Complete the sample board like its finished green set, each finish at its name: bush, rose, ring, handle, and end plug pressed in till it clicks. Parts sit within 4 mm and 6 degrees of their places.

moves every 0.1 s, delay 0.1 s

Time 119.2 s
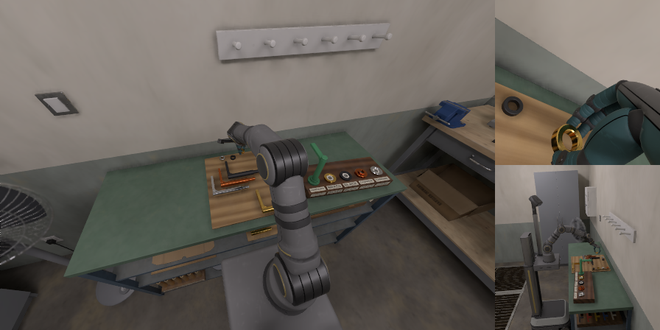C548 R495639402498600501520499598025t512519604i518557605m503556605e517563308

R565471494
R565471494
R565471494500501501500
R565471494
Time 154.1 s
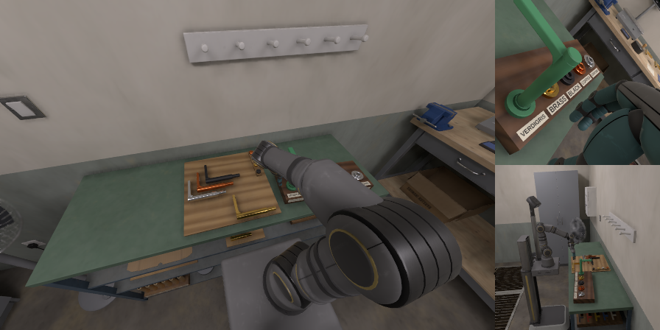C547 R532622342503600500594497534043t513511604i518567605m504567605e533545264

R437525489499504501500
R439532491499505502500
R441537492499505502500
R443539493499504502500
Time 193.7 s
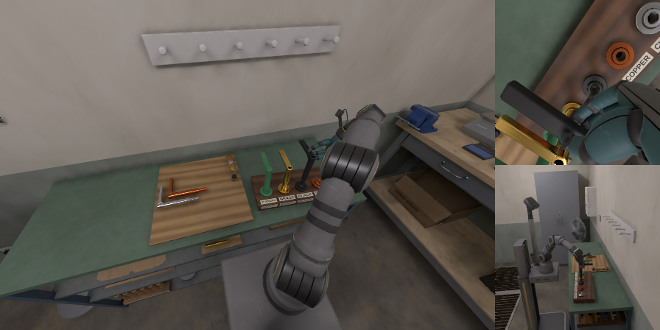C548 R561613364406533502533594499007t516537602i519556607m503556607e549564299

R500502499
R500503500
R500504500500500500500
R500505500
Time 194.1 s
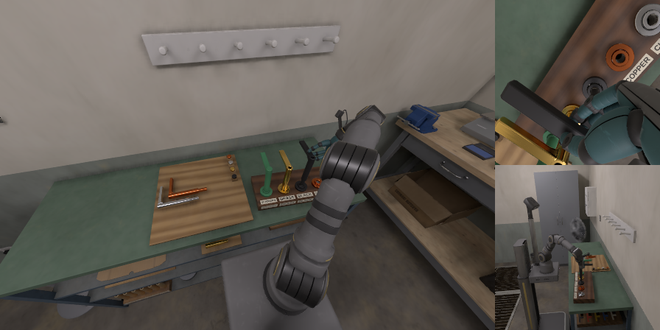C548 R561614364406534503534594500007t516537602i519556607m503556607e549563298

R500505500
hold
hold
hold
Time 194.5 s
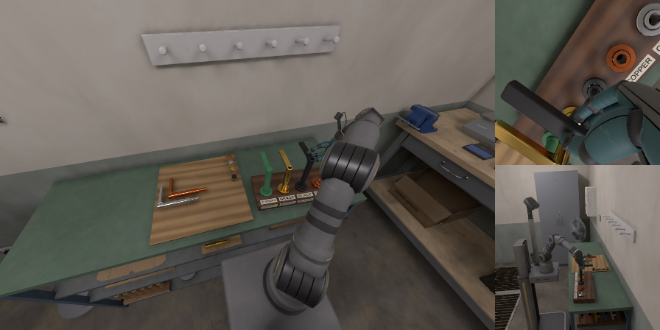C548 R561616364406534503534594500007t516537602i519556607m503556607e549563299

hold
R500500499
R500503499
R500505499
R500508499501500500500
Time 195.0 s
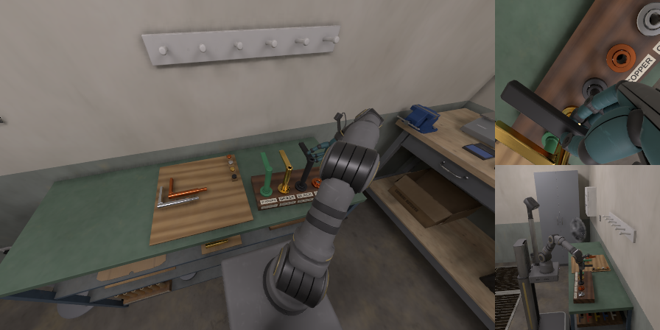C548 R561617364406534503534594500007t516537602i519556607m503556607e549563299

R500510499
R500512498
R500513499500499499500
R500513499
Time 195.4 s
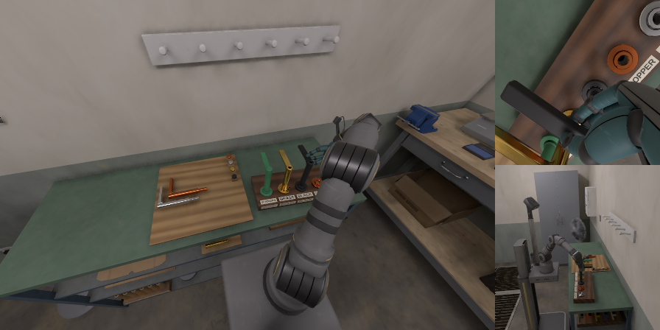C548 R561621364406534504534594501007t516537602i519556607m503556607e549563299

R500511500
R500508500
R500505500
hold
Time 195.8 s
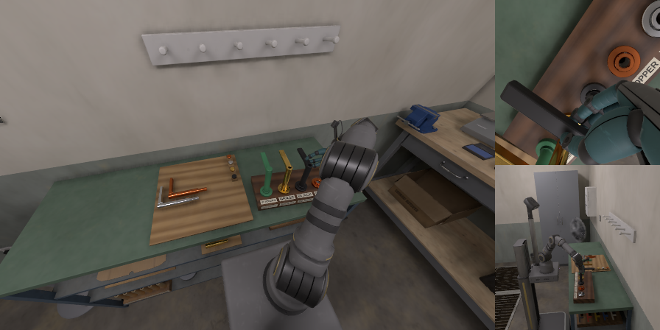C548 R561625364406534503534594501007t516537602i519556607m503556607e549564300

R500501499
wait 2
R500501499500500500500t501508496i499493498m500495498
Rt500501500i500501500m500501500
Rt500499500
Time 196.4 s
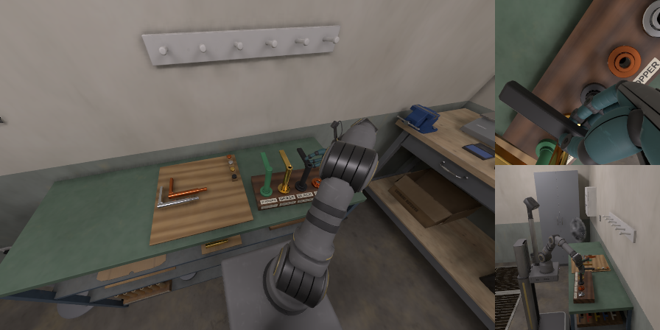C548 R561625364406534503534594502008t516534603i519555607m503555607e549564300

R500501500i500502500m500502500
Rt500499500i500502500m500503500
Rt500499500i500503500m500504500
Rt499489500i500506499m500509499
Rt497486501i499504499
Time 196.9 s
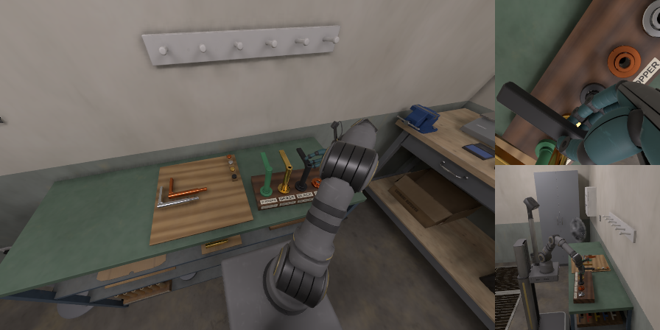C548 R561625364406534503534594502013t516532603i519558607m503557607e549564300

Rt497487501i499502499m500506498
Rt498494501i499499500m500502499
Rm500500499
hold
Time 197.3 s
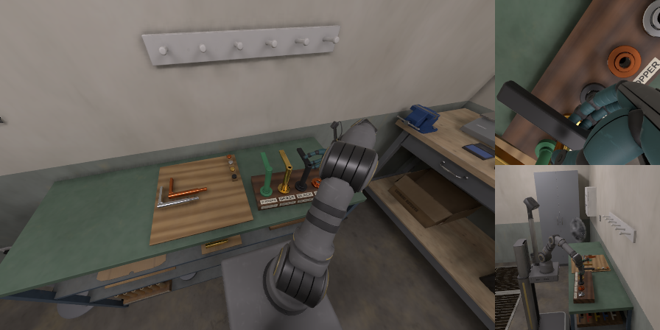C548 R561625364406534503534594502032t513518604i518561606m503564605e549564300

Rm500499500
R501499500m500498500
R505499500
R511499500m500498500
R519499500m500498500
R525499500
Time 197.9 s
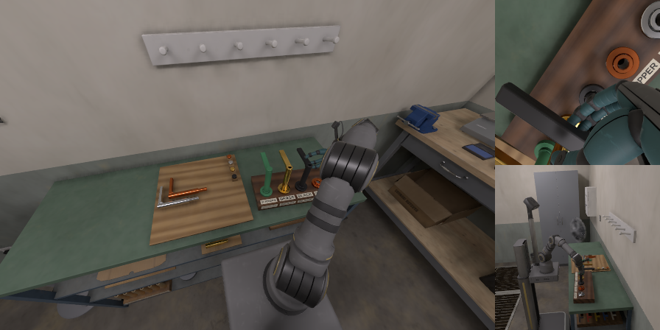C548 R563625364406534503534594502030t513518605i518560606m504562605e550564300

R520494501501500498500
R504486503502500496500
R483476507503500492500
R465467510503500489500
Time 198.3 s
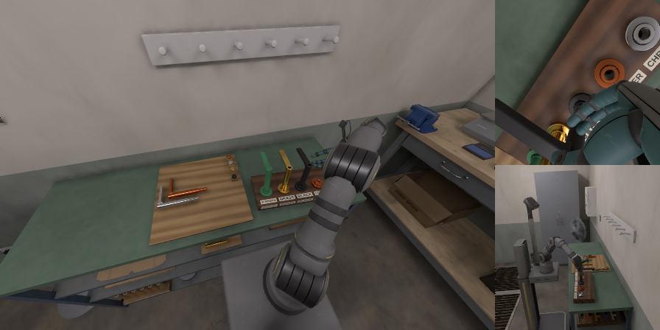C548 R569624364407536503536593502029t513518605i518560606m504561605e552566301

R454462512504500487500
R449461513504500486500
R445463514504499486500
R441468514504499485500
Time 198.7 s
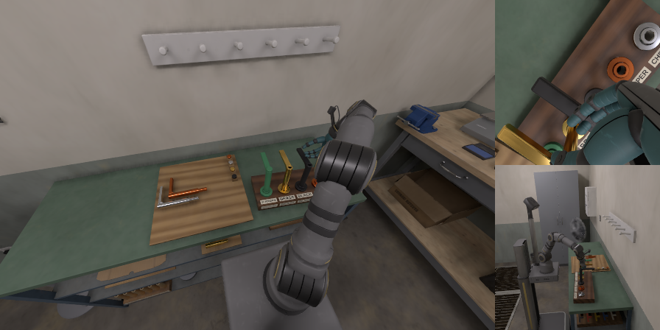C548 R556613368413548505548587506029t513518605i518560606m504561605e543559295

R438476514505499485500
R435484514505500485500
R434492514505500485500
R433499514505500485500
